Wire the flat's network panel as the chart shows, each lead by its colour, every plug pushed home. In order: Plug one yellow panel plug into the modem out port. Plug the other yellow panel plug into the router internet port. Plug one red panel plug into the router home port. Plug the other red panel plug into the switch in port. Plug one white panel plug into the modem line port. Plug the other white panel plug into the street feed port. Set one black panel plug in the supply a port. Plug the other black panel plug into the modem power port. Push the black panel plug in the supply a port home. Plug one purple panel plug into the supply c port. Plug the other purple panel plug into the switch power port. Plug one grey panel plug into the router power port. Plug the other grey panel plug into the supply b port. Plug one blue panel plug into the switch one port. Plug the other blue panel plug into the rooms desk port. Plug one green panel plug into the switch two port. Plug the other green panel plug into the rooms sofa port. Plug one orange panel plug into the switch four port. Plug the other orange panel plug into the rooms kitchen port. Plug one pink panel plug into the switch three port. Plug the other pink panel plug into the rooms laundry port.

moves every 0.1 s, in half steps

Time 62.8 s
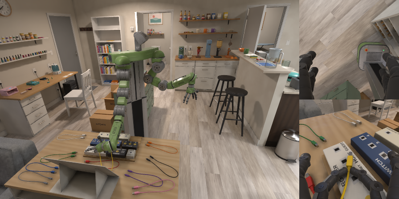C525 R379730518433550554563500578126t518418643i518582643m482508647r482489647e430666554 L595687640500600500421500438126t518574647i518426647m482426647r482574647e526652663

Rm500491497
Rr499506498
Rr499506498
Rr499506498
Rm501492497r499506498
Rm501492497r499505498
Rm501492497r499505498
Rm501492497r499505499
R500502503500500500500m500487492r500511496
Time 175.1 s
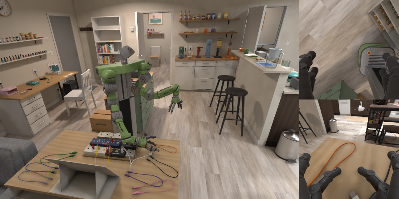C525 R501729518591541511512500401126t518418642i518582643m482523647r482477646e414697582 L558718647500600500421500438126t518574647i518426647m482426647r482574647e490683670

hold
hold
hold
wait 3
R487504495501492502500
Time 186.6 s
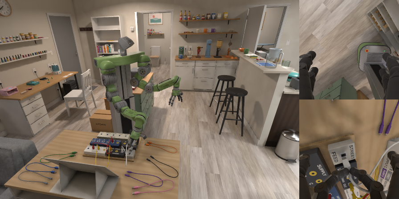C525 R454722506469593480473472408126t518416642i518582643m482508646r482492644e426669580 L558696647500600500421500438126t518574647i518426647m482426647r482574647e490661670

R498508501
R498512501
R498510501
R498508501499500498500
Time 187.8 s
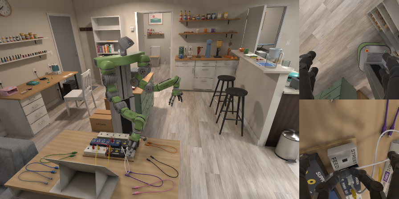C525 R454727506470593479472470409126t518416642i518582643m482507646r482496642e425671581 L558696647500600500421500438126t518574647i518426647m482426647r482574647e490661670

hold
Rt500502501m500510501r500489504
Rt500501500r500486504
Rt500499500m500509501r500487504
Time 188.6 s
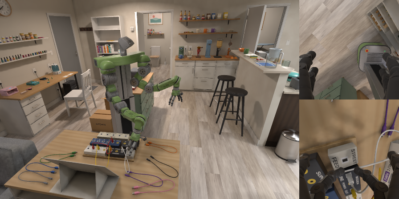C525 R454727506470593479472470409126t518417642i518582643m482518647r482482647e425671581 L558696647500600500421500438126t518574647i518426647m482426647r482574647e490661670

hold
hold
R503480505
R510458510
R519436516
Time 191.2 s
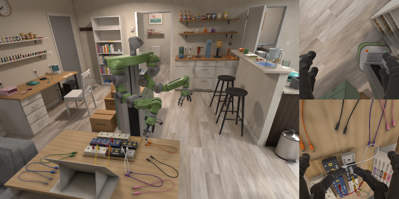C525 R489694509470593479472470409126t518417642i518582643m482518647r482482647e454655578 L585696645500600500421500438126t518574647i518426647m482426647r482574647e514661668

B546547501
B548550500
B550553501
B551553501
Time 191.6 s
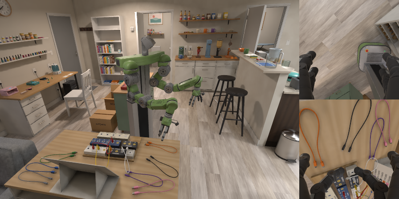C525 R518694506470593479473471408126t518417642i518582643m482518647r482482647e482655575 L614696642500600500422500438126t518574647i518426647m482426647r482574647e542661665

B551553501
R500498503 B550551501
B547550501
B545546501
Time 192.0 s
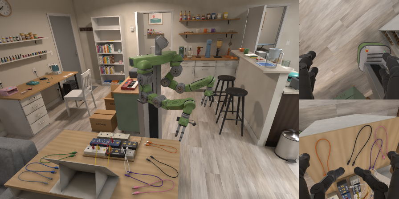C525 R548694504470593479473470408126t518417642i518582643m482518647r482482647e512655572 L644696640500600500422500438126t518574647i518426647m482426647r482574647e571661662

B541542501
B537538501
B531533500
B525526500
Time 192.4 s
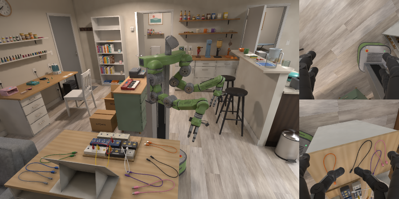C525 R569694502470593479473470408126t518417642i518582643m482518647r482482647e534655570 L665696638500600500422500438126t518574647i518426647m482426647r482574647e593661661

B519520500
B513513501
B506506500
hold
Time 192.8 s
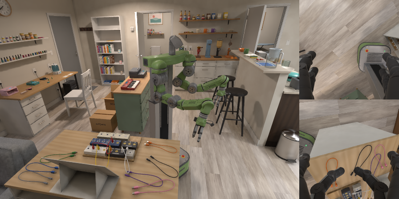C525 R576694501470593479473470408126t518417642i518582643m482518647r482482647e543655570 L671696638500600500422500438126t518574647i518426647m482426647r482574647e601661660

hold
hold
hold
hold
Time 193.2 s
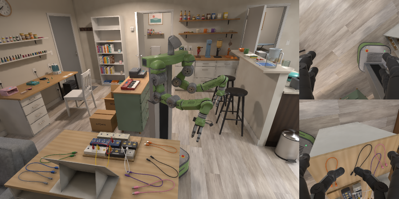C525 R575694501471593479473470408126t518417642i518582643m482518647r482482647e542655569 L670696638500600500422500438126t518574647i518426647m482426647r482574647e602661660

hold
hold
hold
hold
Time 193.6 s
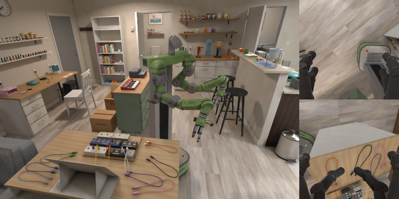C525 R575694501470593479473470408126t518417642i518582643m482518647r482482647e543655569 L670696638500600500422500438126t518574647i518426647m482426647r482574647e602661660

R488486497
R480476492500496500500
R473482493498478504500e482504513
R466498497494458509500e471530528
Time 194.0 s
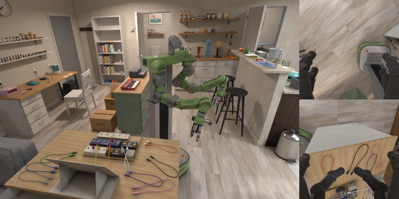C525 R571691500471592475483469406126t518417642i518582643m482518647r482482647e541654570 L670696638500600500422500438126t518574647i518426647m482426647r482574647e602661660

R456512500493442515500
R446518500494432519500
R434528498496428522500
R423534496498428528500
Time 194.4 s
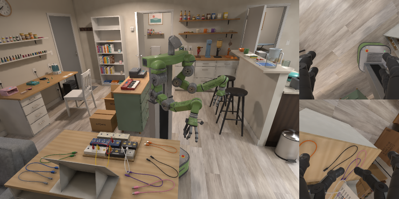C525 R560695499475588459532467411126t518417642i518582643m482518647r482482647e531666579 L670696638500600500422500438126t518574647i518426647m482426647r482574647e602661660

R412538494502430533500
R402540494505432538500
R392542496510436542500
R381544499514440544500
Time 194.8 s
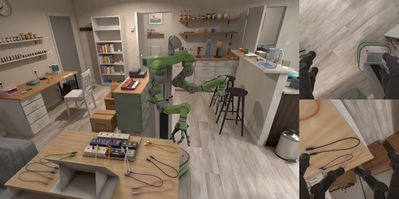C525 R539704497474583451575485436126t518417642i518582643m482518647r482482647e520676589 L670696638500600500422500438126t518574647i518426647m482426647r482574647e602661660

R375540501521448544500
R373536505524454544500
R371530506530460542500
R371526509534464540500
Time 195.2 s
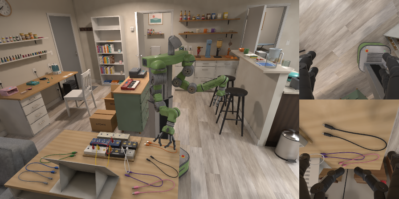C525 R513711498465583457591519463126t518417642i518582643m482518647r482482647e514680596 L670696638500600500422500438126t518574647i518426647m482426647r482574647e602661660

R372520513541470537500
R370516517547474535500
R369508520554478530500
R370504522561480527500
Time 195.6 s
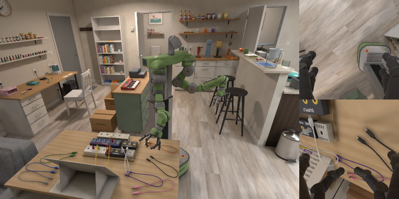C525 R486714502452585477588547492126t518417642i518582643m482518647r482482647e513680592 L670696638500600500422500438126t518574647i518426647m482426647r482574647e602661660

R375500521568482523500
R382496521573484516500
R394494520575486508500
R405492519576488502500e466472401
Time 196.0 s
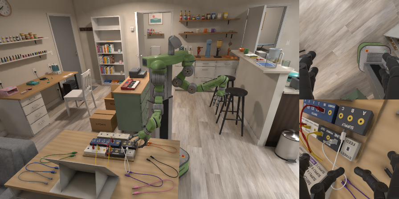C525 R463714507445582514582550528126t518417642i518582643m482518647r482482647e509676575 L670696638500600500422500438126t518574647i518426647m482426647r482574647e602661660

R417494515576488497500
R428496512576488492500
R443498509570488487500
R456502504560488484500
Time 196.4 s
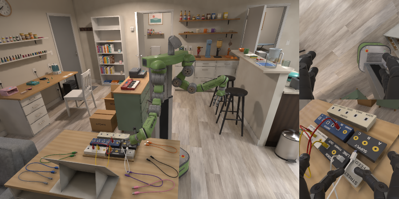C525 R449714510447569550581523554126t518417642i518582643m482518647r482482647e501668556 L670696637500600500422500438126t518574647i518426647m482426647r482574647e602661660

R470504502548490485500
R481506501537492486500e478462442
R487510502525496490500e484470457
R492512503515496494500e489484474
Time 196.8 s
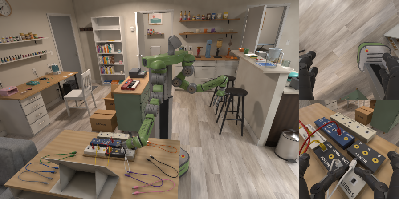C525 R445716510450559563579501561126t518417642i518582643m482518647r482482647e496660543 L670696637500600500422500438126t518574647i518426647m482426647r482574647e602661660

R497510502
hold
hold
hold
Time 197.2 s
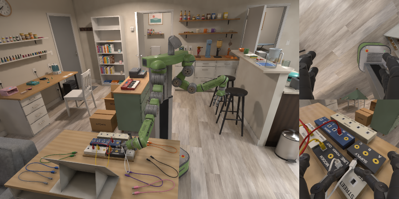C525 R445717510450558564579500562126t518417642i518582643m482518647r482482647e496660542 L670696638500600500422500438126t518574647i518426647m482426647r482574647e602661660

Rt500505503m500504500r500497500
Rt500500501
Rt500499500m500503500
hold
hold
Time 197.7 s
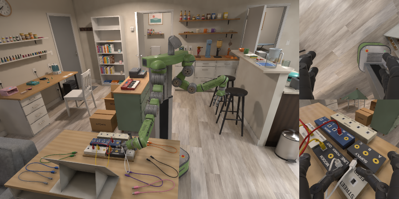C525 R445717510450559564579500562126t518417643i518582643m482521647r482479647e496660542 L670696638500600500422500438126t518574647i518426647m482426647r482574647e602661660

hold
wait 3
R497502510494504495500
R493508515487510492500
R490516520481516487500
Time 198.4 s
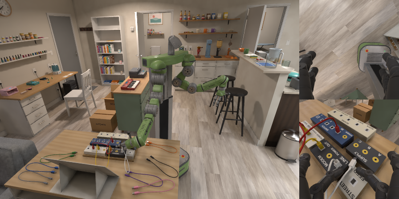C525 R444718511455564562581501558126t518417643i518582643m482521647r482479647e495660544 L670696637500600500422500438126t518574647i518426647m482426647r482574647e602661660

R486520522477518485500
R486522525473518483500
R487524524474518484500
R493528517483512490500
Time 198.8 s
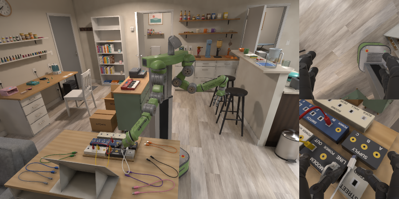C525 R442724515471579554588500547126t518417643i518582643m482521647r482479647e491663550 L670696638500600500422500438126t518574647i518426647m482426647r482574647e602661660

R499532508
R500528503
R500522500
hold
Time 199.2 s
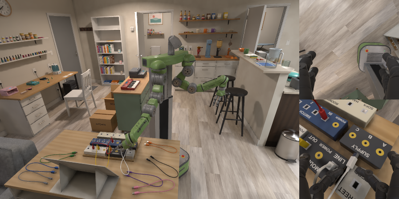C525 R442729515472579554588500547126t518417643i518582643m482521647r482479647e490665551 L670696637500600500422500438126t518574647i518426647m482426647r482574647e602661660

R500502503
hold
hold
hold
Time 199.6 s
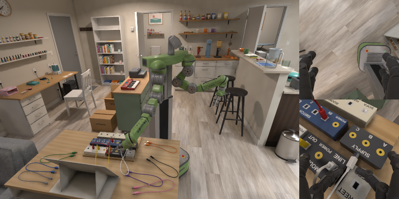C525 R441729516471579554588500547126t518417643i518582643m482521647r482479647e490665551 L670696638500600500422500438126t518574647i518426647m482426647r482574647e602661660

hold
Rm500493500r500508500
Rm500483497r500516497
hold
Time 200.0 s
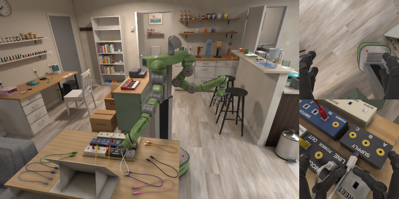C525 R442730515471579554588500547126t518417643i518582643m482511646r482489646e490665551 L670696637500600500422500438126t518574647i518426647m482426647r482574647e602661660

Rr500510498
Rm500492498
Rm500493498r500506499
Rm500496499r500504499
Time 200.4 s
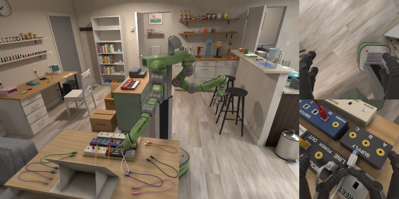C525 R441730515471579554588500547126t518417642i518582643m482506645r482493646e490665551 L670696638500600500422500438126t518574647i518426647m482426647r482574647e602661660

Rm500498499r500503499
hold
Rm500498499
hold
Rm500498499
Rm500511501r500489501
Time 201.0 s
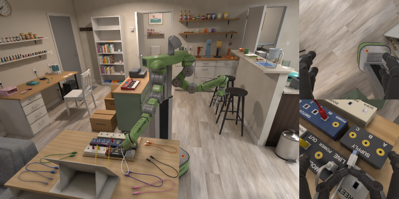C525 R441730515471579554588500547126t518417642i518582643m482506645r482493646e490665551 L670696638500600500422500438126t518574647i518426647m482426647r482574647e602661660

hold
Rm500510501
hold
hold
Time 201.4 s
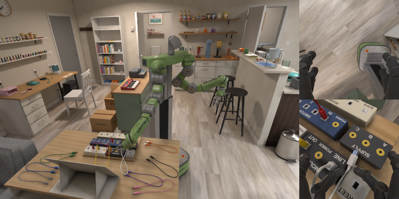C525 R442730515471579554588500547126t518417642i518582643m482517646r482483647e490665551 L670696638500600500422500438126t518574647i518426647m482426647r482574647e602661660

hold
hold
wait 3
R503484498
R505470494
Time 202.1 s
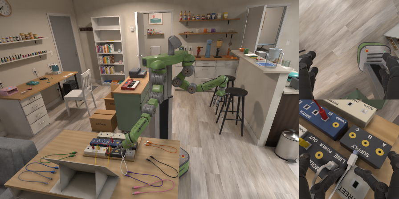C525 R442728515471579554588500547126t518417643i518582643m482518646r482482647e490665551 L670696638500600500422500438126t518574647i518426647m482426647r482574647e602661660

R506460491
R505462494
R506462491
R507464493
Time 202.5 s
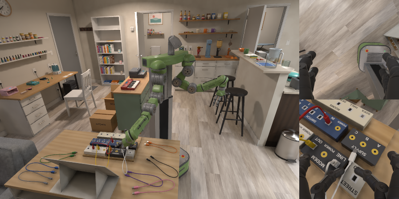C525 R443720513471579554588500547126t518417643i518582643m482518646r482482647e490661550 L670696638500600500422500438126t518574647i518426647m482426647r482574647e602661660

R504476495
R501490502
hold
hold
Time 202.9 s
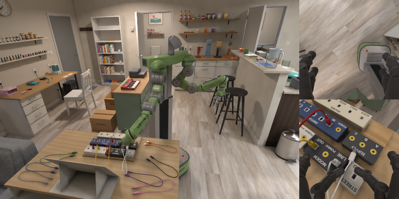C525 R443718512471579554588500547126t518417643i518582643m482518646r482482647e490659549 L670696638500600500422500438126t518574647i518426647m482426647r482574647e602661660

R501484504497506500500
R502470506493512500500
R503464515483522500500
R503470525476532500500
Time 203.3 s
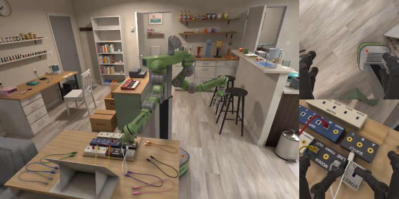C525 R444713514477584550593504537126t518417643i518582643m482518646r482482647e490656552 L670696637500600500422500438126t518574647i518426647m482426647r482574647e602661660

R500480537469544498500
R498494546467552494500
R495506545468554493500
R494516536473550493500
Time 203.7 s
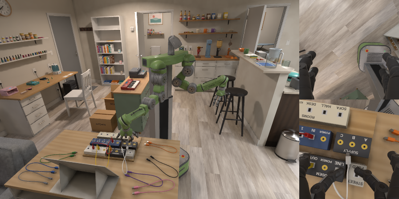C525 R444713521495594534600505501126t518417643i518582643m482518646r482482647e489654563 L670696638500600500422500438126t518574647i518426647m482426647r482574647e602661660

R493524525478542494500
R494526516484532494500
R498526511489520495500
R500524507493510497500
